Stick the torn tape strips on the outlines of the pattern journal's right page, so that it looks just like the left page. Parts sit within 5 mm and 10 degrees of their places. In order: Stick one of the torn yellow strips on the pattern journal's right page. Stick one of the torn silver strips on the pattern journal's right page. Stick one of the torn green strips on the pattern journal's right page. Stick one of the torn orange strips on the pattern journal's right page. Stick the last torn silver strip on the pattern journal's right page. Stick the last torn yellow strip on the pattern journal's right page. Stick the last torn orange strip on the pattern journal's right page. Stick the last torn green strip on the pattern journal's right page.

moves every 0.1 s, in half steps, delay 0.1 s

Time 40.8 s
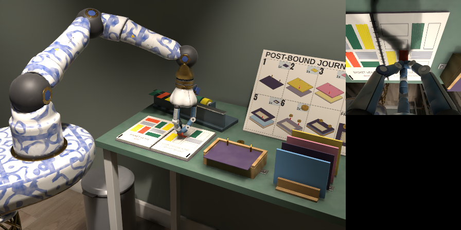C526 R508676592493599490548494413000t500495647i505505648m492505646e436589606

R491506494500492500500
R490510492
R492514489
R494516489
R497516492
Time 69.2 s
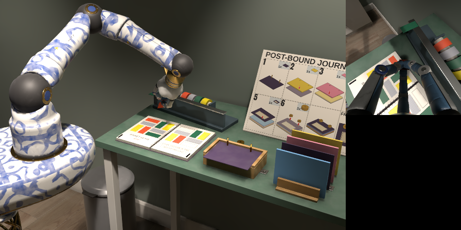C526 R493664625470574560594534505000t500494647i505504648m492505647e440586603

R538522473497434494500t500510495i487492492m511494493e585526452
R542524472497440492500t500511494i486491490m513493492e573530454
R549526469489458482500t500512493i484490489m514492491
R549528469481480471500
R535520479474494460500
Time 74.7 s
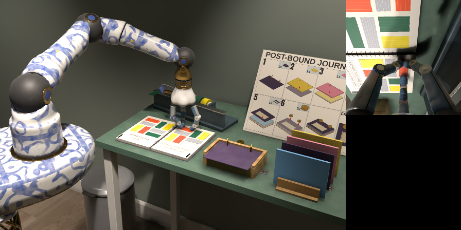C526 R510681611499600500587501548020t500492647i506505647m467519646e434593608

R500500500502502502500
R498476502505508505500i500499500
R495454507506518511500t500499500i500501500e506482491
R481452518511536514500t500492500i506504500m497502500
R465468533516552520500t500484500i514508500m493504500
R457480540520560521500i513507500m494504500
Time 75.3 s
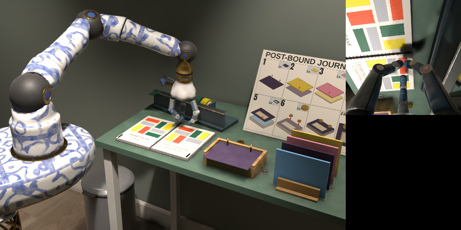C526 R508675613493600505593504536023t500490647i508506647m466519647e435590607

R453484541524562518500i509504500m497502500e479472496
R451486541525564516500m501500500e465470498
R451486541527564513500m503498500e455464498
R451486541526562509500m504498500e446460495
R449486542527564505500m504497500e434456494
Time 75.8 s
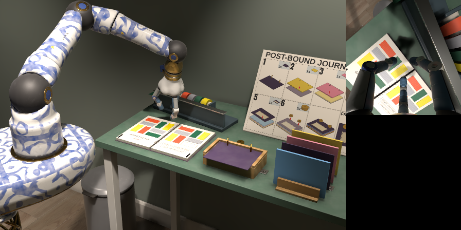C526 R496670625489594532597517484045t500476647i521512647m462522647e428582606

R447486542529564501500m504497500e421458492
R447488542528564499500m504497500e411460490
R447488542528564495500m504498500e400468488
R446488540527564491500m504498500e390478485
R446488540526564487500m504498500e377492486
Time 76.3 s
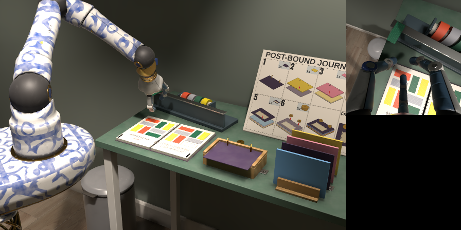C526 R483667637514582555574529439041t500476647i521512647m468518647e407571604

R453492543524558486500m504497500e378512488
R481500550518542487500m505497500e413534504
R510510555512526490500m505498500e457550520
R527512550507512493500m504498500
R525508538m504498500
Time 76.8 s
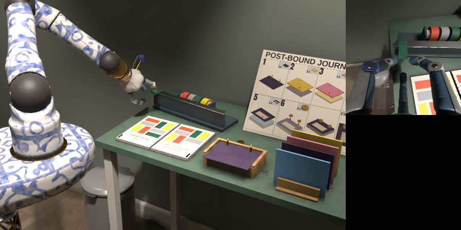C526 R477665649546568557545537419036t500476647i521512647m474515647e384575603

R514502522m503498500
R507500507
hold
hold
R502500502t500503500i497498500m502499500
R505500503t500506500i495497500m504497500
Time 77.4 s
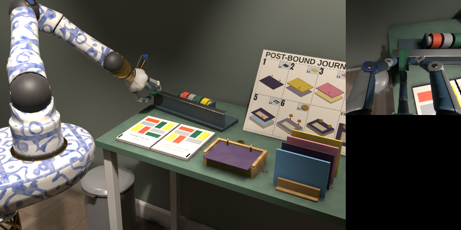C526 R480666654548567557545537419033t500476647i521512647m479512647e385578605

Rm504497500
Rt500506500i495497500m504497500
Rt500506500i495497500m505498500
Rt500505500i495497500m505498500
Rt500506500i495497500m505498500
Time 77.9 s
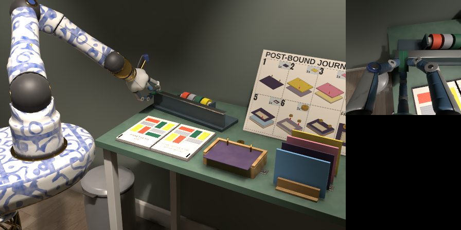C526 R481666655548567557545537419018t500484647i515508647m484509647e386579606

Rt500506500i495497500m505497500
Rt500506500i495497500m505497500
Rt500506500i494497500m505497500
R502498500i495497499m505497499
R502496500t500504499m505497499
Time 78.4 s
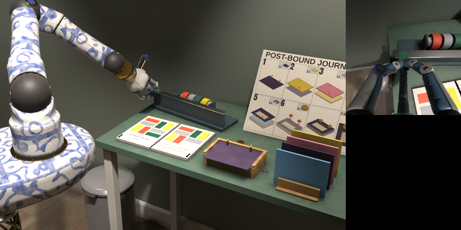C526 R481666655548567557545537419003t500492647i508504648m490506647e386579606

R500482498t500505497i493496496m506496497
R495464493t500510494i488493492m511494493
R487450484500496500500
R479448475500488500500
R472464458498470502500m511494493
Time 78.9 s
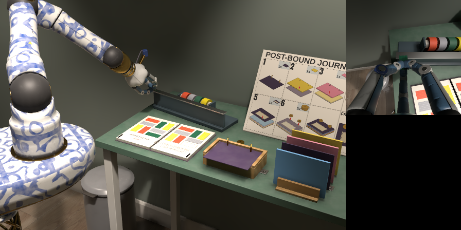C526 R480660653547567558546537419000t500494647i506504647m492505647e385572602

R467484441496454503500t500510495i487492492m512493493
R490502425496442503500t500511494i486491491m513492492
R518512418496434503500i485491490m514492491
R543520413494432503500
R555524409494430503500e662538521
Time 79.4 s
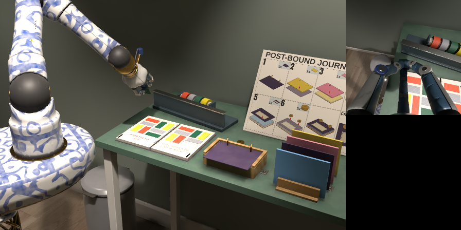C526 R475657638521569569574535442000t500494647i506504647m492505647e398565599

R557524410494430503500e663552511
R559524408494428503500e658560498
R559524410494428501500e645564484
R559526408494430499500e631566474
R555526411494430499500e618552458
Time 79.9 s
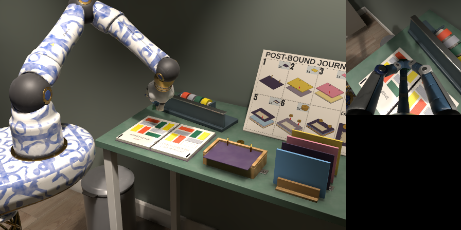C526 R488663615478573565594533494000t500494647i506504647m492505647e436577600

R553526411496432499500e611534439
R556524415497432496500e596532436
R558526416494436491500e579534443
R557528433487458482500e542518464
R552528452481480471500
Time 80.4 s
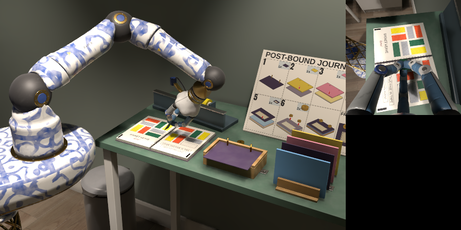C526 R502670591449577537582532547000t500494647i506504647m492505647e463588586

R536520475474494460500
R520512488471500454500
R508504497471502450500
R504504497469502451500e408476563
R500504500471502452500
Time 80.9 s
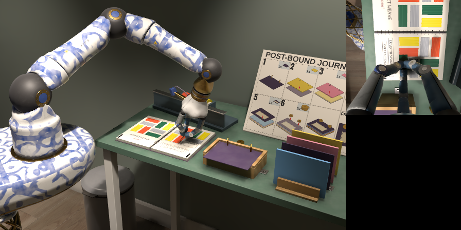C526 R511675583475596515585515550000t500494647i506504647m492505647e455584592

R498504500474502458500
R498502500477502465500e421506547
R498500500483502473500
hold
R498500500497500494500
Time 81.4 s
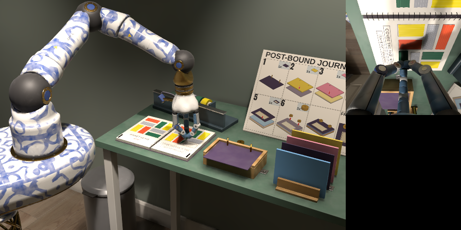C526 R513676582507600495587496549000t500494647i506504647m492505647e436583604

R500500500498500498500t500508496i489493493m510494494
hold
hold
R503504495500502500500
R509510492502504500500
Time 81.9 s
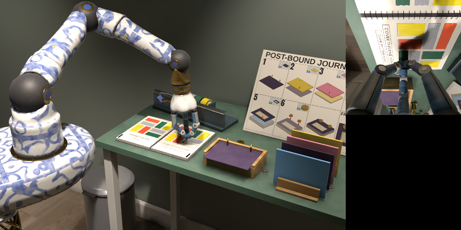C526 R513676582510599493587494549000t500494647i506504647m492505647e434583605

R511512492
R511514492
R507516495
R507518495
R504518497
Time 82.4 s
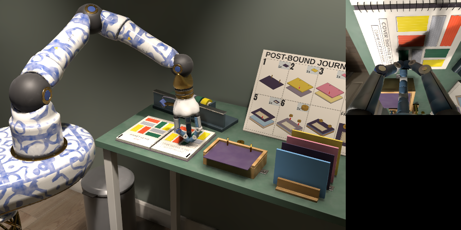C526 R515679581510599494588494547000t500494647i506504647m492505647e437585604

R502518500
R500512500
Rt500509495i488492492m512493492
Rt500510494i487491491m513492491
Rt500511494i486491491m515491491
